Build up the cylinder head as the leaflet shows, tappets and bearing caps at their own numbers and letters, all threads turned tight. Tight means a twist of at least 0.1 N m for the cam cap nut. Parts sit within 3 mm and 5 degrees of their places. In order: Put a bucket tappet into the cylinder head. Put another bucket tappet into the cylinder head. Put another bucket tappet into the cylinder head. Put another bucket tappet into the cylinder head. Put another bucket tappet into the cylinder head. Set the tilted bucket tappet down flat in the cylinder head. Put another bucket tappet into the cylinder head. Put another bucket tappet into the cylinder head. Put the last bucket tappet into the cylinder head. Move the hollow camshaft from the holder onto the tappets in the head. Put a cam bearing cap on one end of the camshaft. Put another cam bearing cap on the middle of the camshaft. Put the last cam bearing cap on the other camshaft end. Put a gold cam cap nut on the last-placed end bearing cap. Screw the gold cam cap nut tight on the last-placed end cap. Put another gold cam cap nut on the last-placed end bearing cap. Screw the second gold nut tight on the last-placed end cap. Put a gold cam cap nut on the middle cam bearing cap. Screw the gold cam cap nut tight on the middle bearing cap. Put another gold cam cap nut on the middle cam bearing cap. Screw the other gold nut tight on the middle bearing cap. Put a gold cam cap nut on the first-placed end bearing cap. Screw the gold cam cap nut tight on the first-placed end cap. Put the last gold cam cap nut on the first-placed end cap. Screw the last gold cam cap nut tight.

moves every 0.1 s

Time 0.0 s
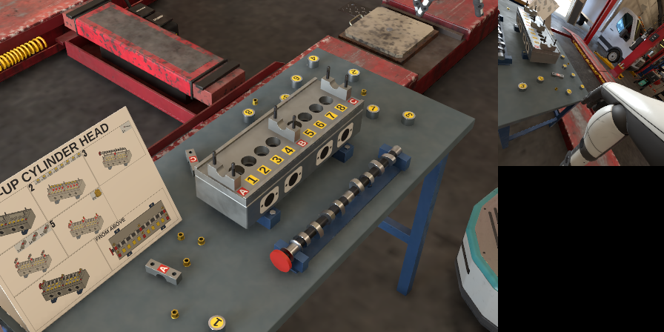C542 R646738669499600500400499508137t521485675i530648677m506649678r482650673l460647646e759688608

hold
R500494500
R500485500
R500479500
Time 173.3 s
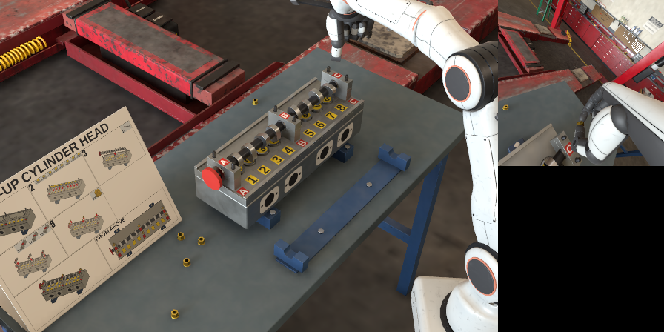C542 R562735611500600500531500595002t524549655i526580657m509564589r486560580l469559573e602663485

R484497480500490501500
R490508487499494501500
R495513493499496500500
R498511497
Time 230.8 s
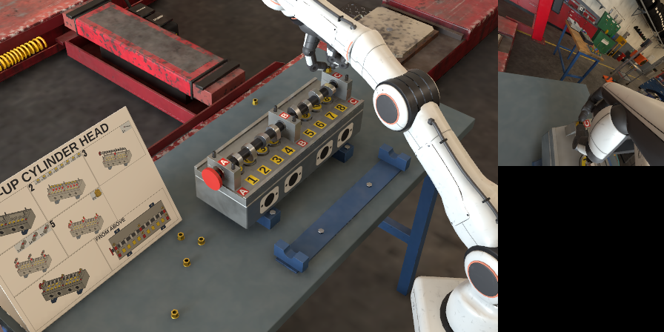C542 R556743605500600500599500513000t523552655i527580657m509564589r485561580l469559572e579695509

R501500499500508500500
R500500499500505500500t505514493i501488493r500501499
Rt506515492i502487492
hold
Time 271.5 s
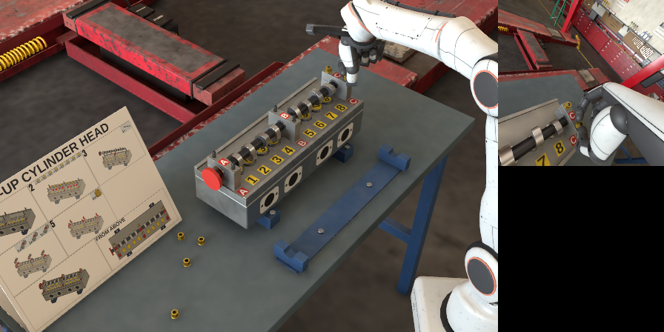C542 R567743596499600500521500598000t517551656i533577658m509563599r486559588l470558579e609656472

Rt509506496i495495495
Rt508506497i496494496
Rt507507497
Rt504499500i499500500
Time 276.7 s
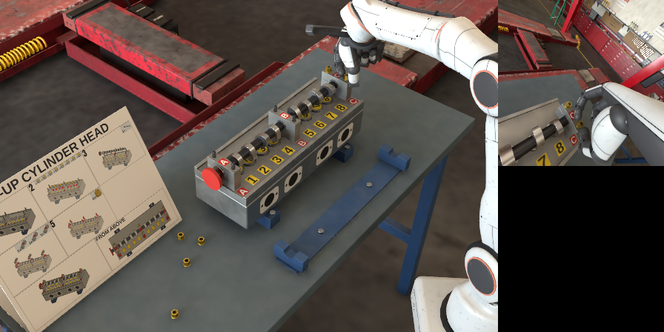C542 R567744596499600500521500598000t511552654i538576657m509563599r486559588l470558579e609656472

Rt507508498i495493497
Rt507505499i496495498
hold
Rt508504497i495495496
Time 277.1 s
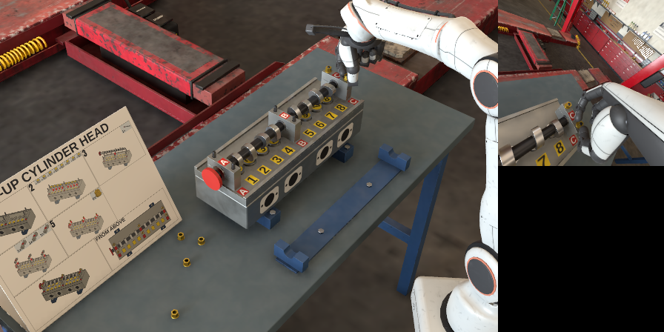C542 R567743596499600500521500598000t514553655i536575657m509563599r486559588l470558579e609656472

Rt508504497i494496496
Rt509505497i494495496
Rt508506497i495495496
Rt508506497
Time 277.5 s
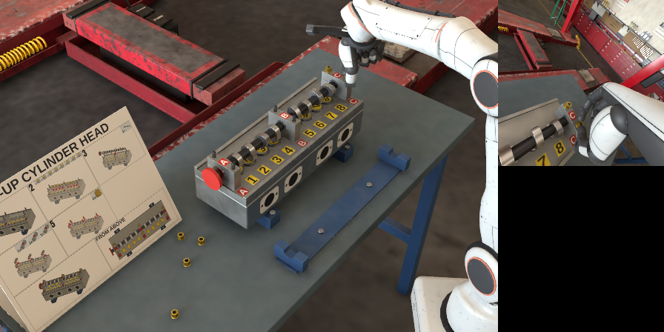C542 R567744596499600500521500598000t520550655i529579658m509563599r486559588l470558579e609656472

Rt508507496
hold
Rt502498499i499502499
Rt501495499i498505499
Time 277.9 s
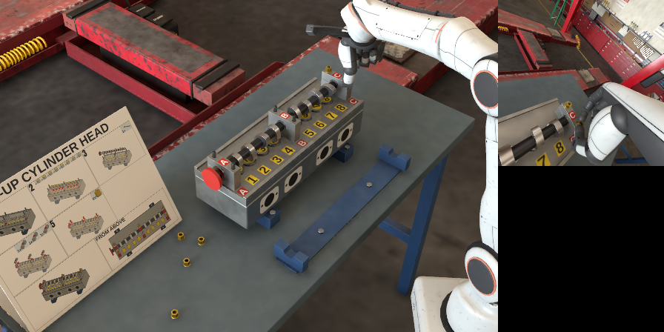C542 R567744596499600500521500598002t525549655i526579657m509563599r486559588l470558579e609656472

Rt499495500i499505500
Rt494498500i505502500
Rt489502500i510498500
Rt487506500i512494500
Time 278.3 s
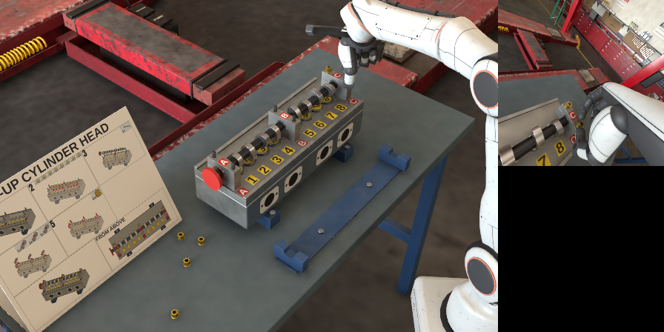C542 R567744596499600500521500598008t521545654i529584657m509563599r486559588l470558579e609656472

Rt491506500i507494500
Rt498507500i501494499
Rt505508499i496493498
Rt507508498i495492497
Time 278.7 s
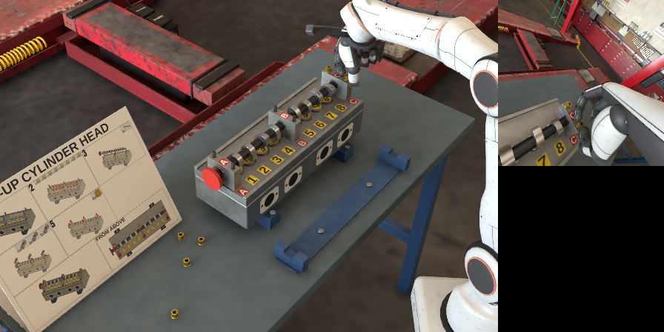C542 R567744596499600500521500598000t512553655i537575656m509563599r486559588l470558579e609656472

Rt507505499
Ri496495497
Rt508504498
Rt508504497i495495497
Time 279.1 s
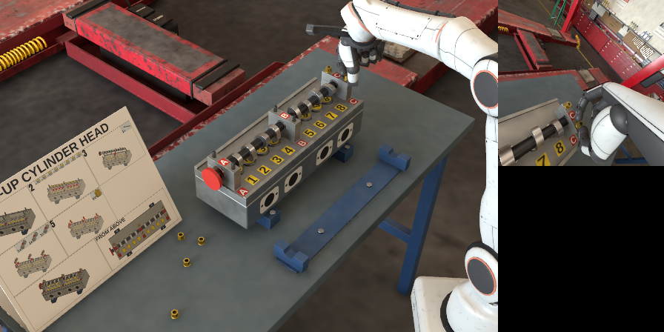C542 R567743596499600500521500598000t514552656i536576657m509563599r486559588l470558579e609656472

Rt509505496i495495496
Rt509505496i495495496
Rt509506496i495495496
Rt508507496
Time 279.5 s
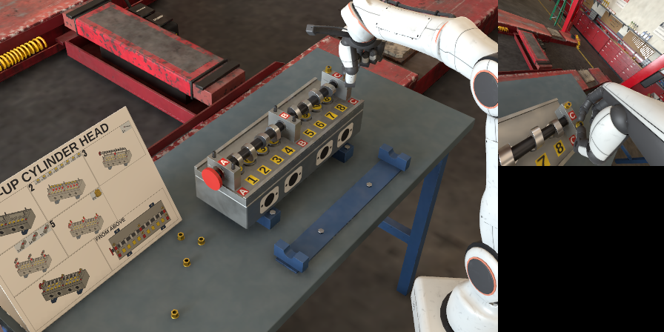C542 R567744596499600500521500598001t521549655i529579658m509563599r486559588l470558579e609656472

hold
Rt502499499i499501499
Rt502496500i499504500
Rt501495500i499504500
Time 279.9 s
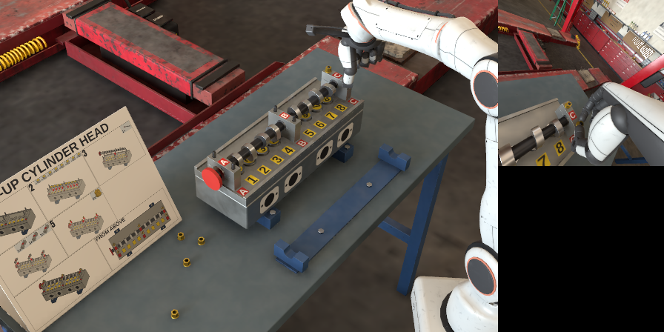C542 R567744596499600500521500598003t525548654i526580657m509563599r486559588l470558579e609656472

Rt497497500i503503500
Rt490500500i508499500
Rt487504500i512496500
Rt488506500i509494500
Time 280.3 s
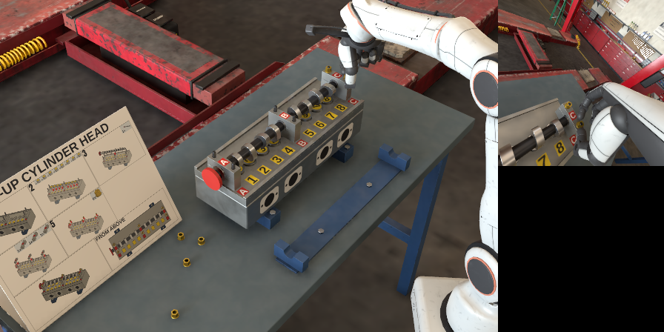C542 R567744596499600500521500598006t516546655i534582657m509563599r486559588l470558579e609656472

Rt495507500i503494499
Rt503508499i498493498
Rt507509498i495492497
Rt507505499
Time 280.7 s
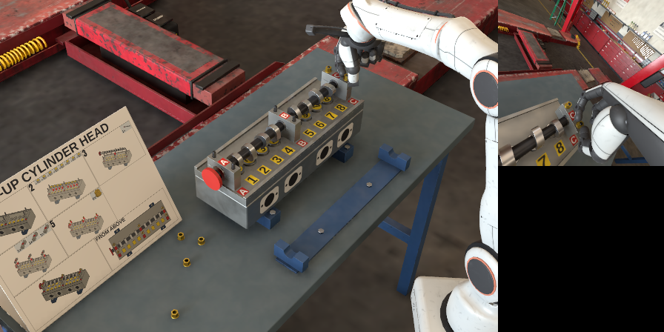C542 R567744596499600500521500598000t512553655i537575657m509563599r486559588l470558579e609656472

Ri496495497
Rt508505498i496495497
Rt508505497i495495496
Rt509505497i495495496
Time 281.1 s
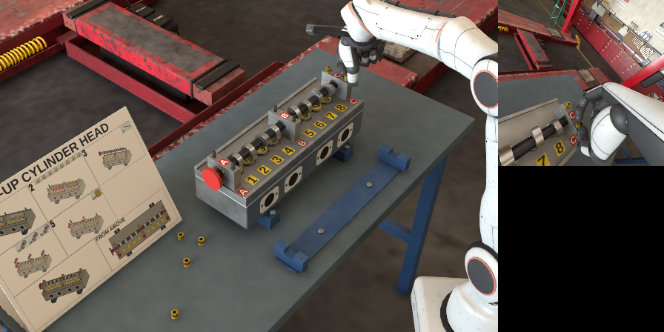C542 R567743596499600500521500598000t516551656i534577658m509563599r486559588l470558579e609656472

Rt509505496i495494496
Rt508506496i495494496
Rt507507496i496494496
Rt507507497
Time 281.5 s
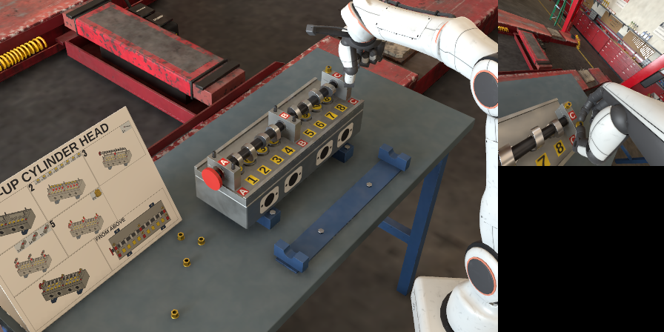C542 R567744596499600500521500598001t522549655i527579658m509563599r486559588l470558579e609656472

Rt503500499i499500499
Rt502497500i500503500
Rt500495500i499505500
Rt498496500i501503499
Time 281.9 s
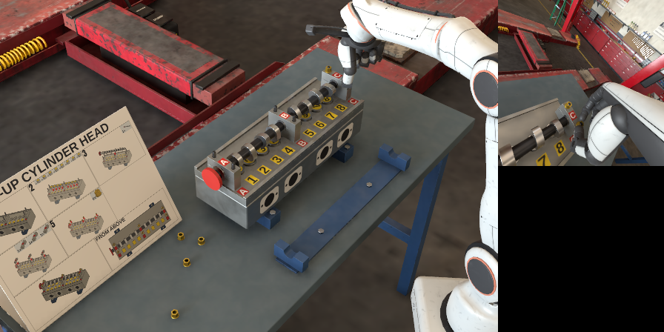C542 R567744596499600500521500598006t525546655i526582657m509563599r486559588l470558579e609656472

Rt493499500i506501500
Rt488503500i510497500
Rt488506500i511494500
Rt493507499i506494499
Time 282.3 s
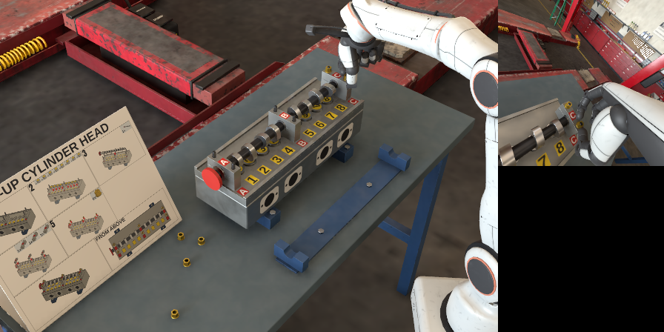C542 R567744596499600500521500598003t513547655i536580657m509563599r486559588l470558579e609656472

Rt500507499i500494498
Rt505508499i496492498
Rt507508498i495492497
Rt506505499i496495498
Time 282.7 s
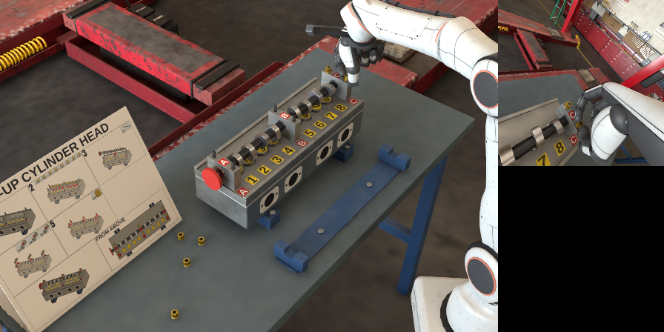C542 R567744596499600500521500598000t513554654i536574656m509563599r486559588l470558579e609656472

Rt507504498
Rt508504498i496496497
Rt508504498i495496497
Rt509505497i495496497
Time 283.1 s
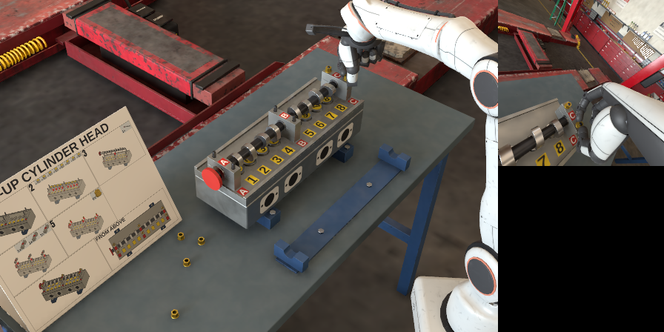C542 R567743596499600500521500598000t516551655i533576657m509563599r486559588l470558579e609656472

Rt509505496i495496496
Rt509506496i496495496
Rt508506497
R500500499
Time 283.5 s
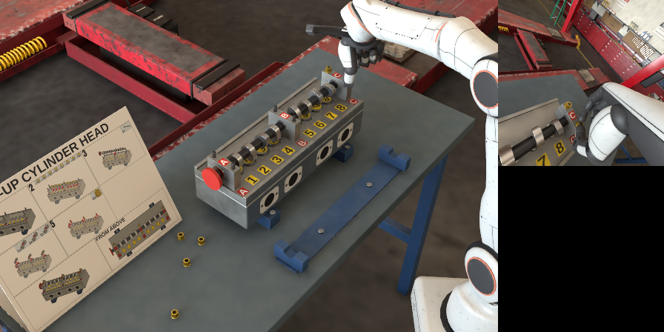C542 R567744596499600500521500598000t523550654i527578657m509563599r486559588l470558579e609656472

Rt502498500i499502500
Rt501495500i499505500
Rt500495500i499505500
Rt495497500i504503500
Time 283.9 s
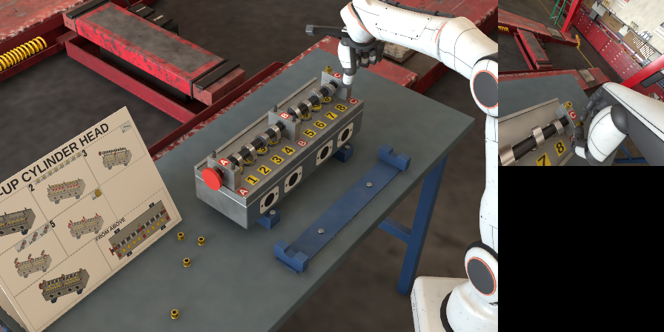C542 R567744596499600500521500598007t525545654i526583657m509563599r486559588l470558579e609656472

Rt489501500i509499500
Rt487505500i512495500
Rt490507500i508494500
Rt497507500i502494500
